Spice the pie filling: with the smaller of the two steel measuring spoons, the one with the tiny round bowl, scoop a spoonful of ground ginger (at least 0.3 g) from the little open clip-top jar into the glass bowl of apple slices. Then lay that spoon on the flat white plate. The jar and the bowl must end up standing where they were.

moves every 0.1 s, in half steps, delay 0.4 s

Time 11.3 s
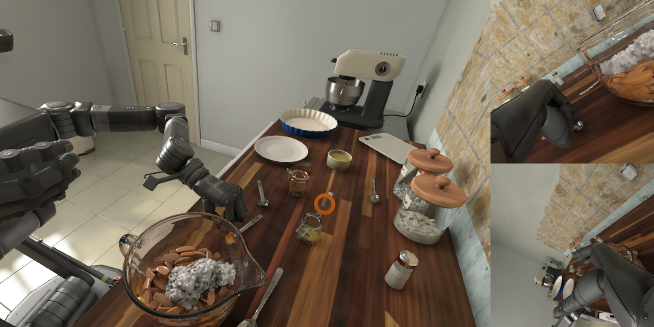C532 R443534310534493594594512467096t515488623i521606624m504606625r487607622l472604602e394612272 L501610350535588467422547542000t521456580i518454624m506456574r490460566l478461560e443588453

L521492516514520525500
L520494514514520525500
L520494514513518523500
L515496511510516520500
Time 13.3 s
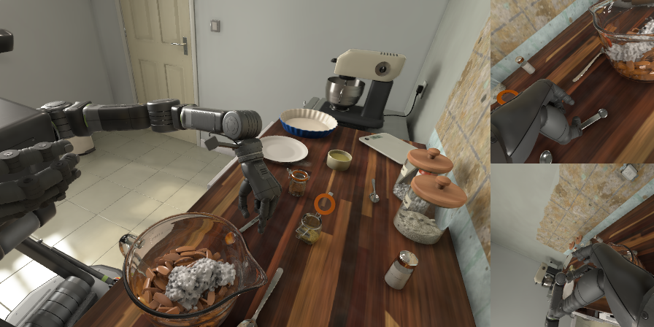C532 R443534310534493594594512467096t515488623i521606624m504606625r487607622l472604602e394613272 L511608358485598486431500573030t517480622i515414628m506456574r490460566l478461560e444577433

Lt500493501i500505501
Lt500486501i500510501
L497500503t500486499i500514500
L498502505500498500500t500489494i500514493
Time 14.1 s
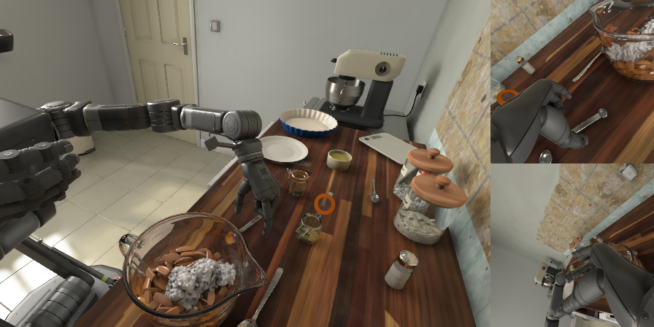C532 R443534310534493594594512467096t515488623i521606624m504606625r487607622l472604602e394613272 L511609358485598486431500573049t515497624i515409624m506456574r490460566l478461560e444577433

L496508508498496501500t501491498i501506499
L496510508498496501500t500496500i501505500
L496510508500496500500
L497510510500496500500i500502500
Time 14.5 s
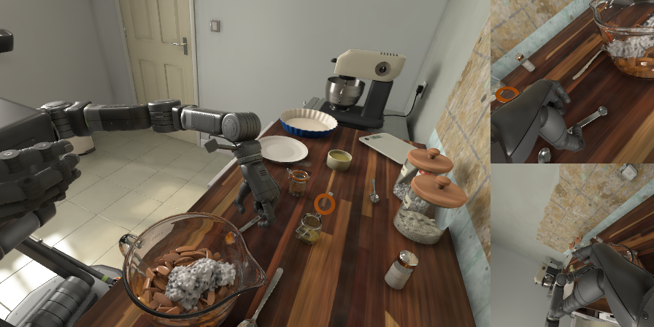C532 R443534310534493594594512467096t515488623i521606624m504606625r487607622l472604602e394613272 L511610359485598486430499572027t517483608i516425608m506456574r490460566l478461560e444578435

L495510510t500499500
L496510508500498500500
L496508506499496498500t500497499i500504499m500500499r500500499l501500499
L496506508t500499500i500501500m500500501r500499500l501500500
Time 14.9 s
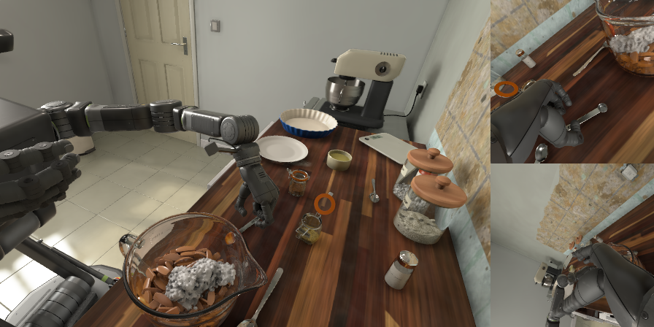C532 R443534310534493594594512467096t515488623i521606624m504606625r487607622l472604602e394613272 L510613361485598485428500570018t517477607i517432608m506456574r490460566l478461560e444579437

L496504508500498500500t500499500i500499500m500500501
L498504505
L497504503
L499502503500498500500
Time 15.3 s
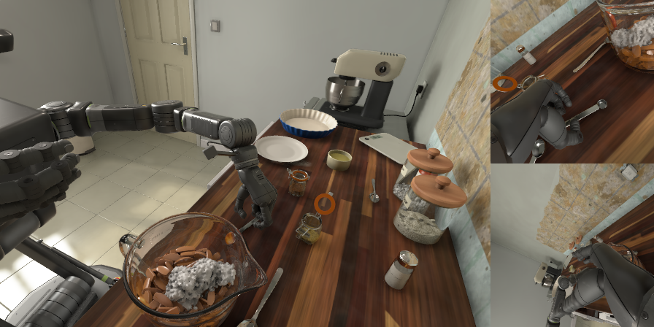C532 R443534310534493594594512467096t515488623i521606624m504606625r487607622l472604602e394613272 L510615362486598485426500568014t517474606i517434607m506457574r490460566l479461559e444580440

L499500503
hold
hold
L497500503
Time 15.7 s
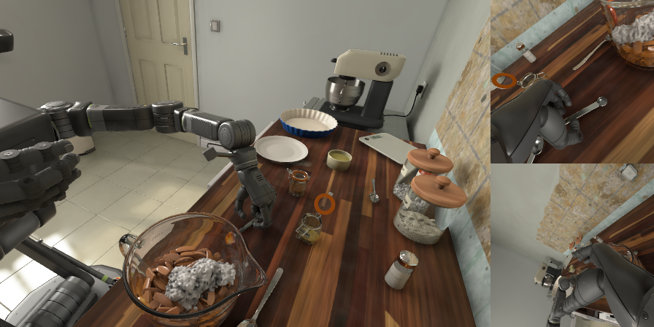C532 R443534310534493594594512467096t515488623i521606624m504606625r487607622l472604602e394613272 L510616363486598485426500567015t517474607i517432608m506457575r490459566l479461560e444581442

L497504503
L496508501e500500500
L496508501498502501500
L497504503
L499506503500500500500
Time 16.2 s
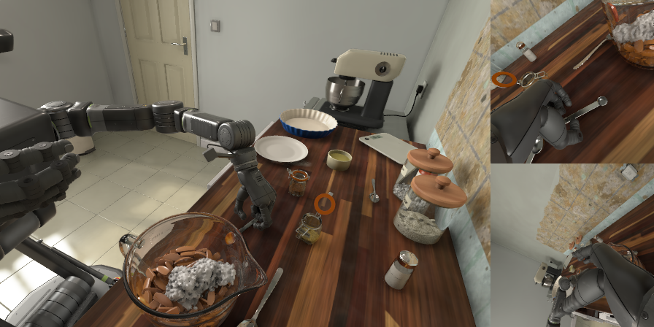C532 R443534310534493594594512467096t515488623i521606624m504606625r487607622l472604602e394613272 L510617363486598485425500567015t517474607i517432608m506457575r490459566l479461560e444581442

L498508501
L498508501
L499508503
L499510503
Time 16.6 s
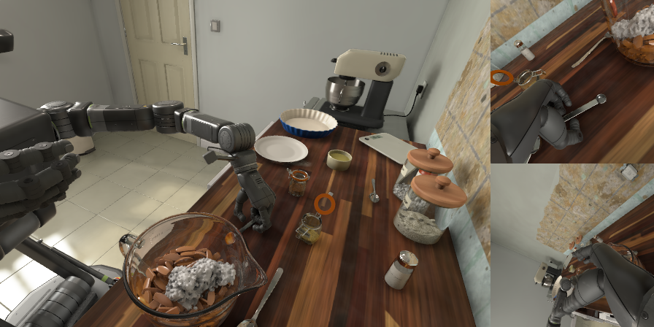C532 R443534310534493594594512467096t515488623i521606624m504606625r487607622l472604602e394613272 L510619363486598484426500567015t517474607i517432608m506457575r490459566l479461560e444582443

L498498501
hold
hold
L497498503
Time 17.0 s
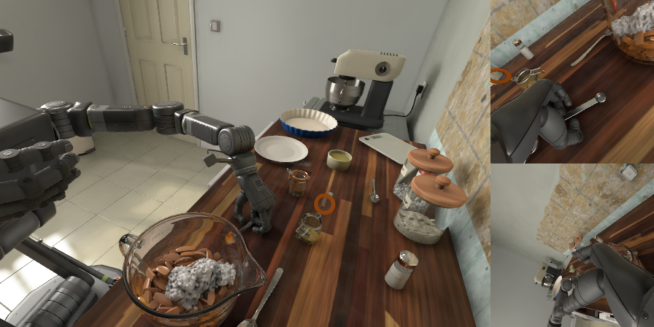C532 R443534310534493594594512467096t515488623i521606624m504606625r487607622l472604602e394612272 L510620363486598484426500567015t517474606i517432608m506457575r490459566l479461560e444583442

Lt501500500
hold
Lt500498500i500503500
L498496501t500495500i500505500
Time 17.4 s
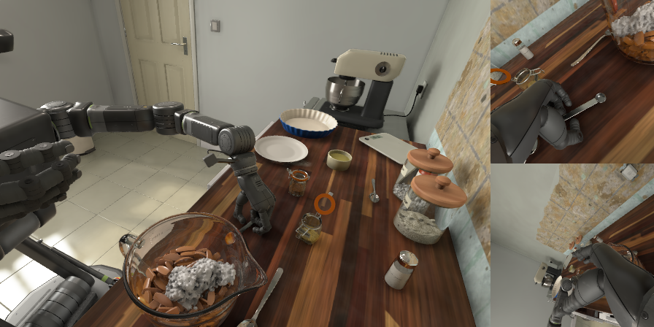C532 R443534310534493594594512467096t515488623i521606624m504606625r487607622l472604602e394613272 L510620363486598484426500567015t517474606i517432608m506457575r490459566l479461560e444583442

hold
L498494501i500505500
Li501505500
Lt500499500i501505500
Lt500498500i501505500
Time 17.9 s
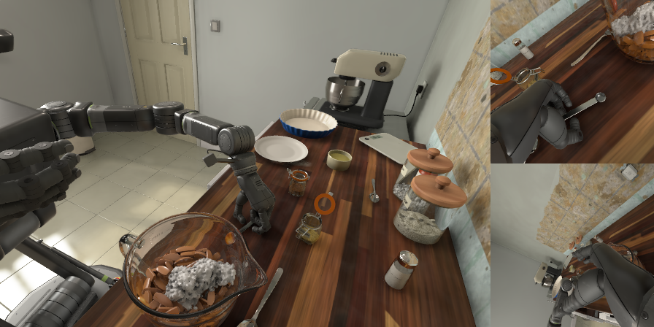C532 R443534310534493594594512467096t515488623i521606624m504606625r487607622l472604602e394613272 L510620363486598484426500567011t517472606i517434608m506457575r490459566l479461560e444583443

L499498503t500497500i500505500
Lt500496500i500505500
Li500505500
Lt500499499i500502499m500500499r500500499l500500499
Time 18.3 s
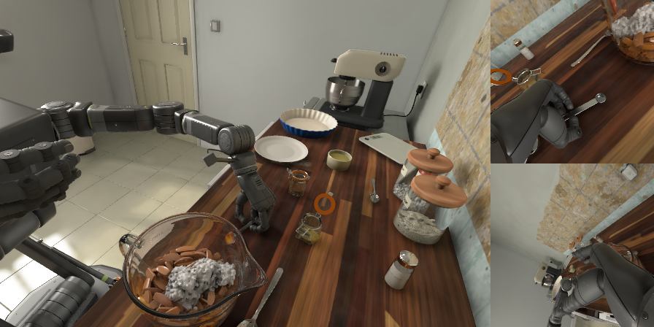C532 R443534310534493594594512467096t515488623i521606624m504606625r487607622l472604602e394613272 L510620363486598484426500567005t517468606i518440608m506457575r490459566l479461560e444583442

Lt501498498i501503497m500500497r500500497l500500498
Lm500500497l500500497
Lt500496498i501504498m500500497r500500497
Lt500497499m500500497r500500497l501500497
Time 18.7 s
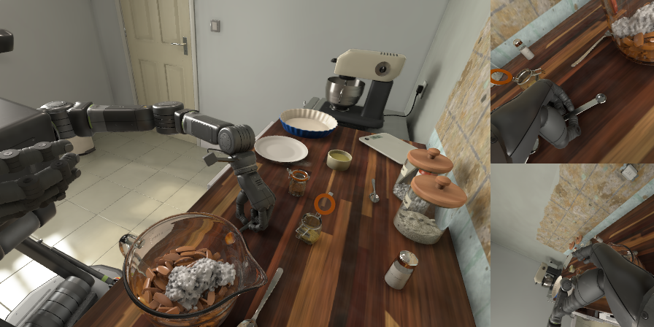C532 R443534310534493594594512467096t515488623i521606624m504606625r487607622l472604602e394612272 L510620363486598484426500567000t517466607i518444609m506457575r490459566l479461560e444583442

hold
L496492501m500500497r499499497l500499498
L496484501
L499478503
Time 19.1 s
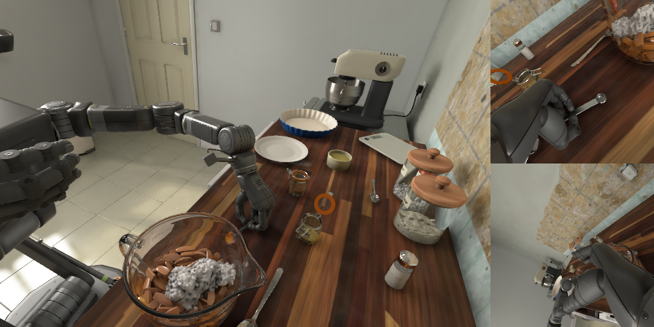C532 R443534310534493594594512467096t515488623i521606624m504606625r487607622l472604602e394613272 L510620363486598484426500567000t518466606i519445608m506457571r490459563l479461557e444583442

L499478503
L498476501503502497500
L502470499507506491500
L504462499511510485500t500496498i500503499m500499499l500499499
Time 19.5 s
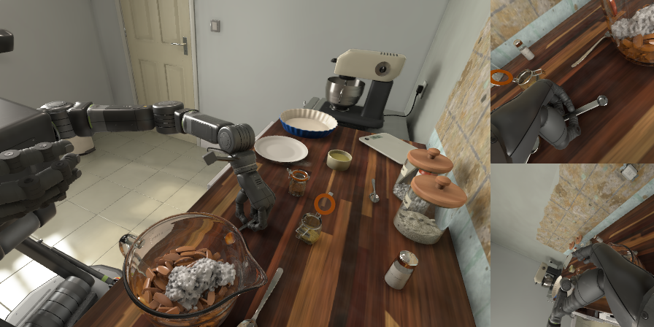C532 R443534310534493594594512467096t515488623i521606624m504606625r487607622l472604602e394613272 L510619363486598484426500567000t518466607i519446608m506456568r490459560l479460554e444582442

L506454498516512481500
L509448496519512478500
L512444498521512475500
L514446497522512473500
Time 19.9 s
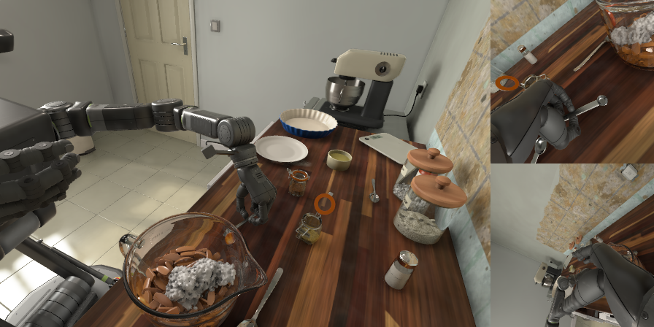C532 R443534310534493594594512467096t515488623i521606624m504606625r487607622l472604602e394613272 L510614363488598487427500569000t518466607i519446607m506457567r490459559l479460554e444579441

L517448500521512471500
L517452500521510471500e492466478
L520456501519508471500e490466480
L523458500518506470500e492476479
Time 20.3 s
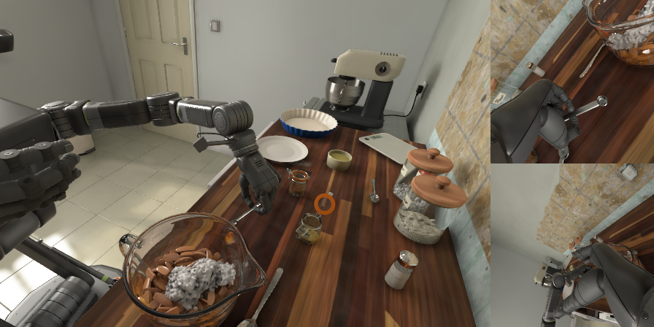C532 R443534310534493594594512467096t515488623i521606624m504606625r487607622l472604602e394613272 L513603362504600501434502575000t517466607i519446608m506456566r490459559l478459553e444572436

L525462499520506469500e493484477
L525468497520506469500e495486476
L527470498520506469500e493488481
L530476500518506468500
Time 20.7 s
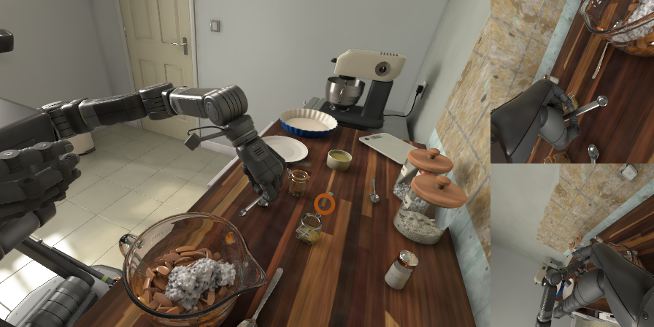C532 R443534310534493594594512467096t515488623i521606624m504606625r487607622l472604602e394613272 L518593362525595516440503580000t517466607i519446608m506456566r490459559l478459553e442565432

L532480499518506468500
L533484498518506470500
L535488497518506470500t501495497i500502500
L537494495518506468500
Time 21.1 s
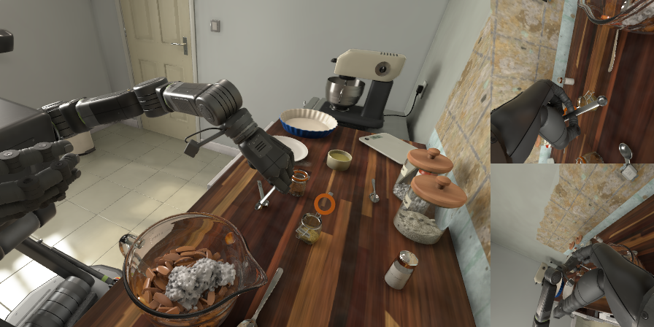C532 R443534310534493594594512467096t515488623i521606624m504606625r487607622l472604602e394613272 L525586362547584528445503583000t517466607i519446608m506456566r490459559l478459553e440561427

L538498494518508468500
L540504492518510470500
L540506492517510470500
L535510491514510474500
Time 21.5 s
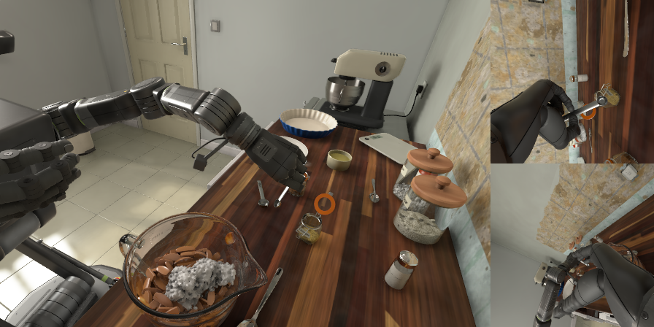C532 R443534310534493594594512467096t515488623i521606624m504606625r487607622l472604602e394613272 L534582361566566536450504586000t517466607i519446608m506456566r490459559l478459553e440561424

L529510493511510477500
L522510496509508484500
L514506497505506490500
hold
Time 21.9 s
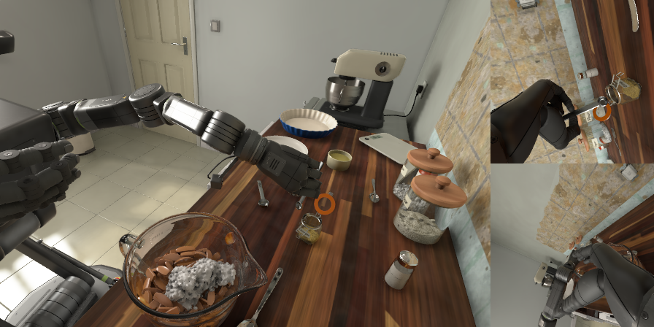C532 R443534310534493594594512467096t515488623i521606624m504606625r487607622l472604602e394613272 L543582359581544538456503590000t517466607i519445609m506456566r490459559l478459553e440565419

L499498503499502498500
hold
hold
L497510503498500501500
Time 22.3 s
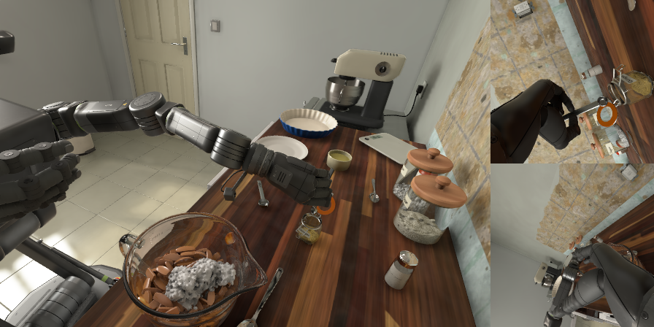C532 R443534310534493594594512467096t515488623i521606624m504606625r487607622l472604602e394612272 L549584357588531536462502592000t517466607i519445609m506456566r490459559l478459553e441569416

L497524503496498500500
L500536504494498500500e501514497
L500540506
L500538504496500500500
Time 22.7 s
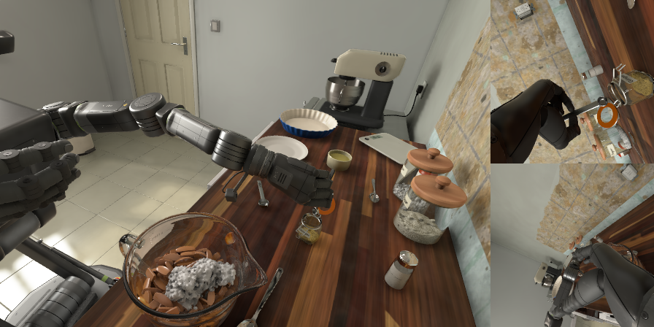C532 R443534310534493594594512467096t515488623i521606624m504606625r487607622l472604602e394612272 L550584357589531535463502593000t517466607i519445609m506456566r490459559l478459553e441570416

L501540504
L501532504
L499524503
L497516503
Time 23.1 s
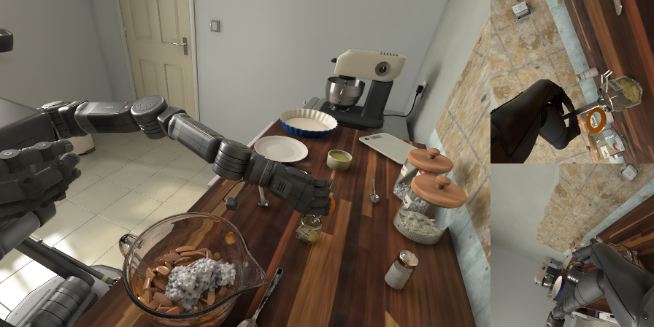C532 R443534310534493594594512467096t515488623i521606624m504606625r487607622l472604602e394612272 L550591357588532535462505592000t517466607i519445609m506456566r490459559l478459553e441572417

L497510503498500501500
L498506505496500506500
L496504508492500512500
L496500506489498515500
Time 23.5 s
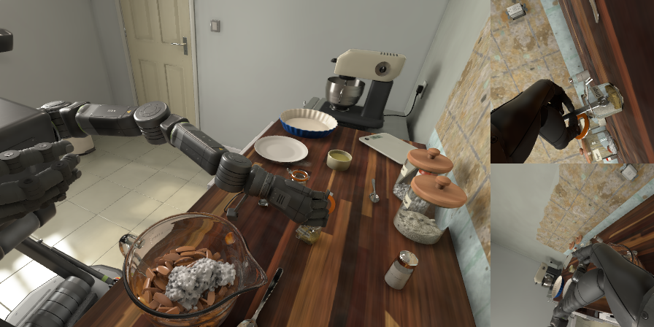C532 R443534310534493594594512467096t515488623i521606624m504606625r487607622l472604602e393612272 L551599358588532534462506592000t517466607i519445609m506456566r490459559l478459553e442576417

L496498508489498515500
L496498506489500517500
L496500508489498517500t501496498i501504498
L496500506490498514500
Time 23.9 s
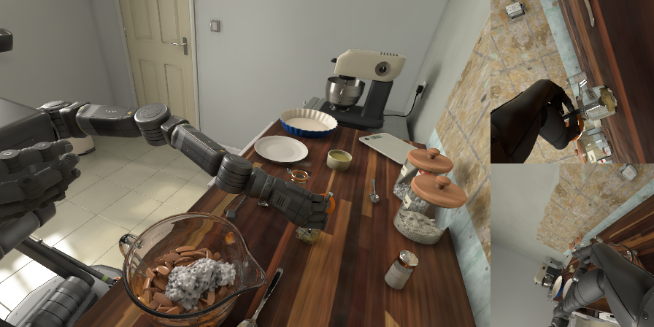C532 R443534310534493594594512467096t515488623i521606624m504606625r487607622l472604602e393612272 L550601358587537533462508592000t517466607i519445609m506456566r490459559l478459553e442577417

L496500506490498512500
L495496508488498513500
L495494510485498512500
L499488513486496508500
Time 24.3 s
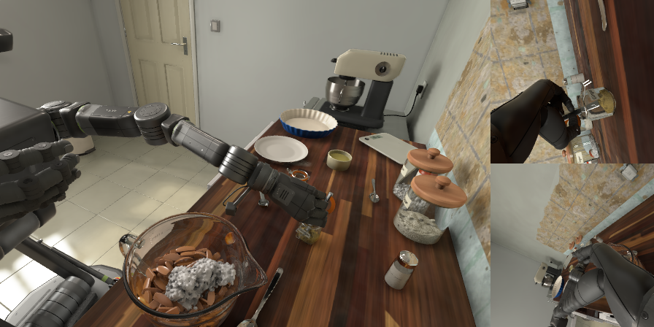C532 R443534310534493594594512467096t515488623i521606624m504606625r487607622l472604602e393612272 L550602359581550531459510591000t517466607i519445609m506456566r490459559l478459553e442577416

L500486513487494505500
L500480513486494503500
L500478513485494501500
L501478515484490504500
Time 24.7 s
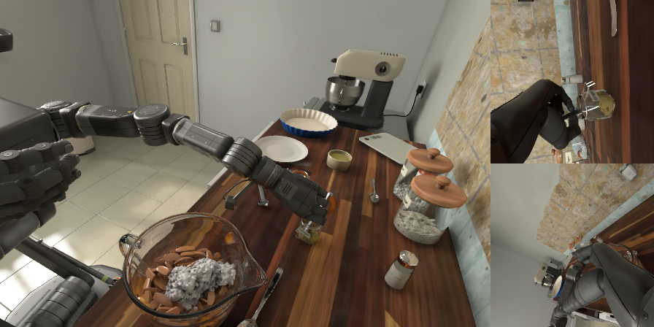C532 R443534310534493594594512467096t515488623i521606624m504606625r487607622l472604602e393612272 L550602359575560527457514589000t518466607i519445609m506456566r490459559l478459553e442577416

L501482515481486505500
L499484515477482507500
L497484520474478510500
L493484520474474510500
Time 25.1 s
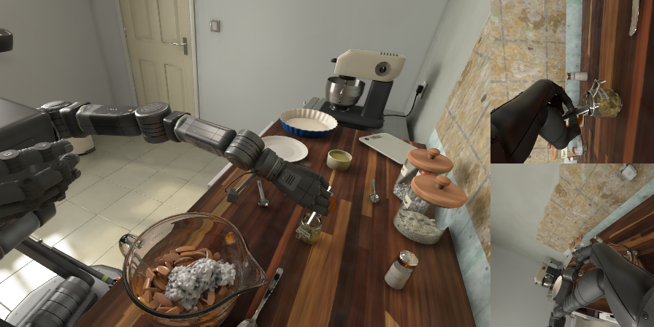C532 R443534310534493594594512467096t515488623i521606624m504606625r487607622l472604602e393612272 L551599362572565524452522585000t518466607i519445609m506456566r490459559l478459553e442576418

L489486517474474510500
L487486516473474508500e500484511
L485486516475474507500e502482510
L486488514479476508500
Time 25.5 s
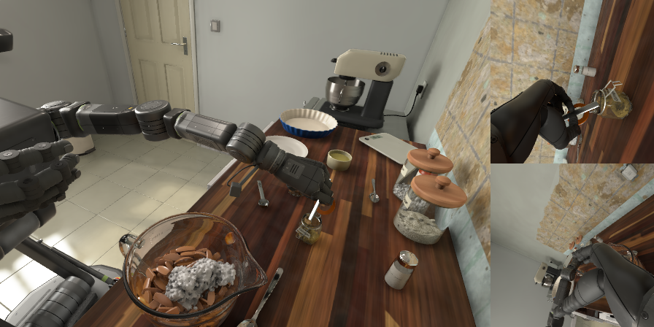C532 R443534310534493594594512467096t515488623i521606624m504606625r487607622l472604602e393612272 L551596364565573521440532574000t518466607i519445609m506456566r490459559l478459553e442574418

L487490511481480507500
L490494508486486503500
L492496507491490504500
hold
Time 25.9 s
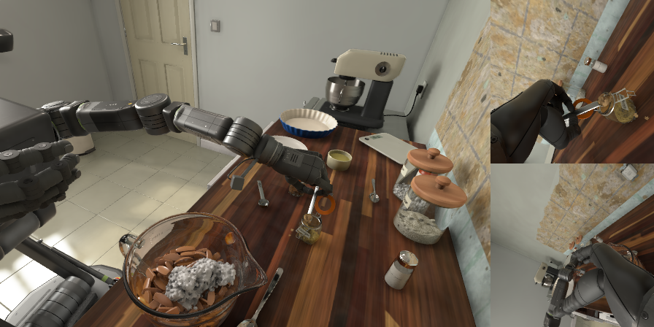C532 R443534310534493594594512467096t515488623i521606624m504606625r487607622l472604602e394613272 L549594367557580518425540553000t518466607i519445609m506456566r490459559l478459553e442571421

hold
hold
hold
hold
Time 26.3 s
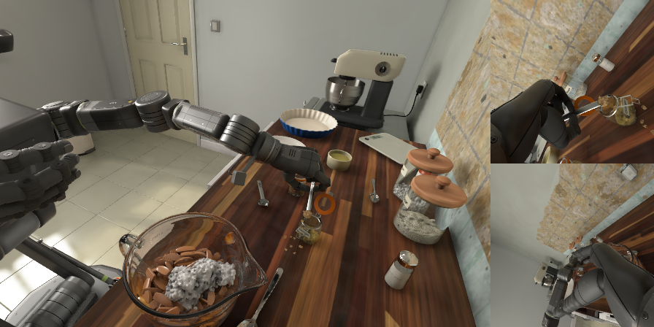C532 R443534310534493594594512467096t515488623i521606624m504606625r487607622l472604602e394613272 L547593369551584516419542540000t518466607i519445609m506456566r490459559l478459553e442570422

hold
hold
R499492496 L491490499497504499500
R498486488 L484482491497510499500
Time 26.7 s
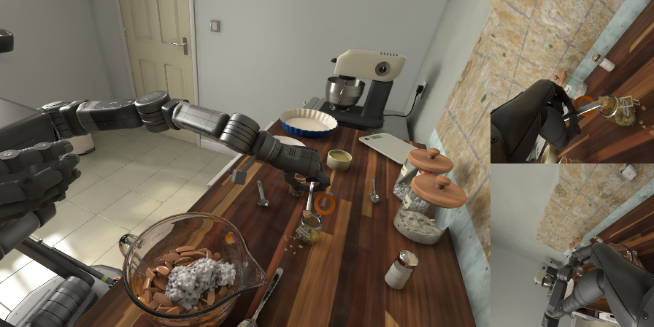C532 R443534310534493594594512467096t515488623i521606624m504606625r487607622l472604602e394613272 L547593369551585516418542539000t518466607i519445609m506456566r490459559l478459553e442570422

R498476477 L472470483496518501500
R499470468 L460462474496524506500
R500468466 L449454468495530510500
R502470465 L438452461499534513500
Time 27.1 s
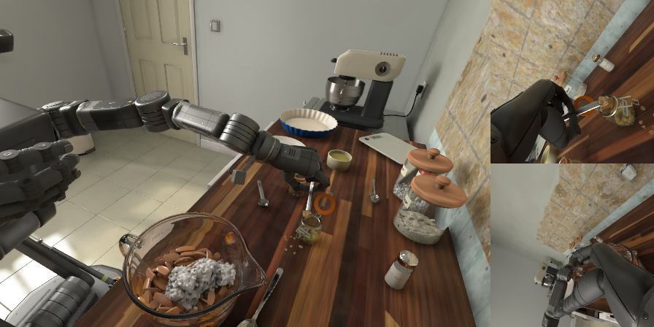C532 R443534310534493594594512467096t515488623i521606624m504606625r487607622l472604602e394612272 L546592368551585515419542540000t518466607i519445609m506456566r490459559l478459553e442569423

R501476474 L431454460501534515500
R498482484 L427456459504534516500
R498490494 L425462460510534515500e492472484
L422462457515532516500
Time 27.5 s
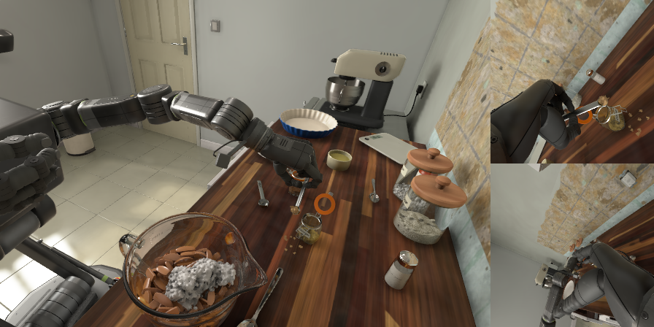C532 R444528303534493594594512467096t515488623i521606624m504606625r487607622l472604602e393607270 L539585362549587504425541552000t518466607i519445609m506456566r490459559l478459553e442566429

L424466456518530513500
L424472456521530509500
L426476455526530505500
L430476456526528501500
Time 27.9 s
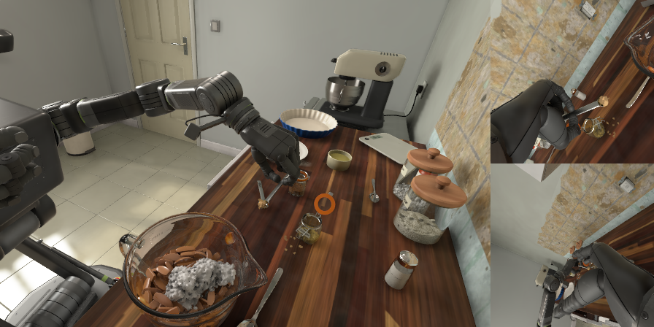C532 R444525298534493594594512467096t515488623i521606624m504606625r487607622l472604602e393603268 L523577352540592496437530571000t518466607i519445609m506456566r490459559l478459553e441561429

L431478453526526495500
L434480454525526486500
L441484456523524481500t501497499i501504497
L448486458521522477500
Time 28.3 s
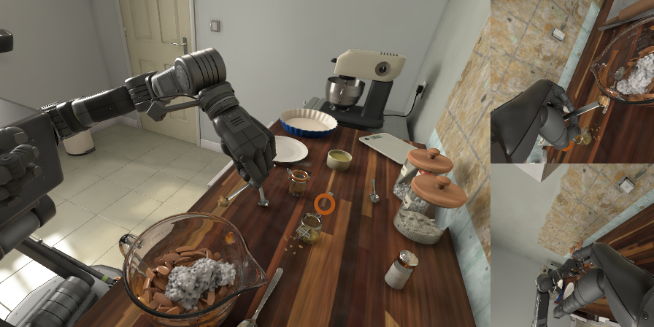C532 R444525298534493594594512467096t515488623i521606624m504606625r487607622l472604602e393603268 L507571342533594503453514587000t518466607i519445609m506456566r490459559l478459553e437555421

L455490459515520473500e485482484
L459492460510520470500e489482493
L467494463507518467500t500495497i500502499
L475494467504518466500
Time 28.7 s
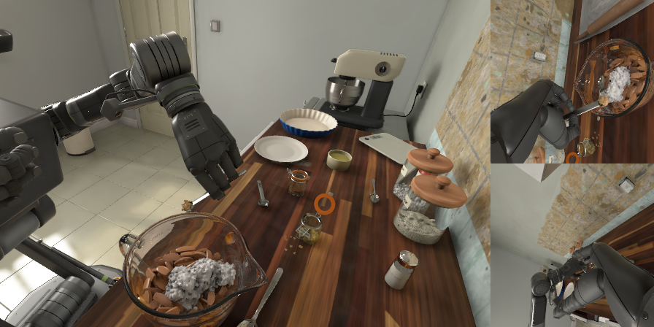C532 R444525298534493594594512467096t515488623i521606624m504606625r487607622l472604602e393603268 L494567332543590513471499596001t518466607i519445609m506456566r490459559l478459553e433551413

L480498469500518466500
L483498472496516465500
L487498477496514465500
L487498482493512464500
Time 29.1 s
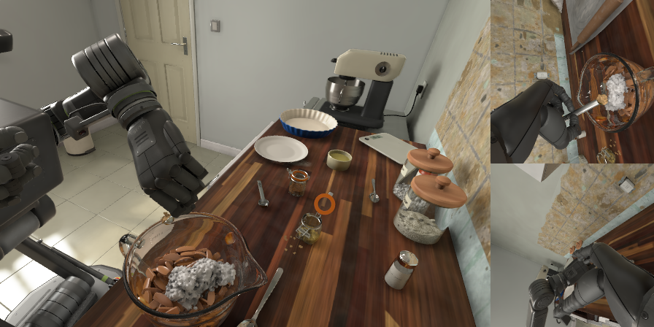C532 R444525298534493594594512467096t515488623i521606624m504606625r487607622l472604602e393603268 L486565323563577514485495599000t518466607i520447607m506456566r490459559l478459553e431547411

L483498494492508462500
L480496503492502462500
L478496508490500463500
L478498508490500463500
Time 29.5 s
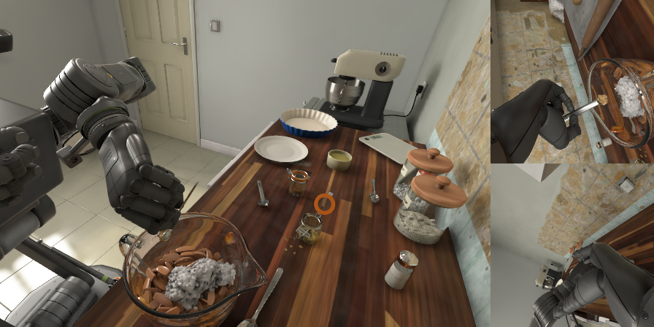C532 R444525298534493594594512467096t515488623i521606624m504606625r487607622l472604602e393603268 L483564316582558505496498600000t518466607i519446607m506456566r490459559l478459553e431547413

L479500508492500462500e505506507
L479500508492500460500e504508500
L479500506492500462500
L477502507490500463500
